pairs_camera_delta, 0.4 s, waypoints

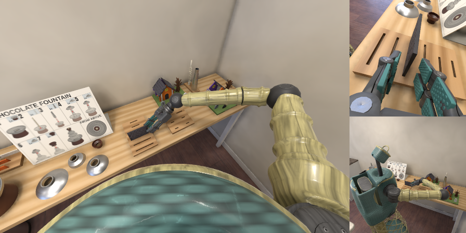R -150 65 757, -71 68 21, -49 -68 55, 36. Base. Head -1 51. Camera 695, 0 -62 -78

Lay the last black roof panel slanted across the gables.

position x=+0 y=+3 z=+3 rotation rx=+0.1 ry=+0.1 rz=+0.0 grip=-36 | base forward=+0 left=+0 turn_left=+0.0
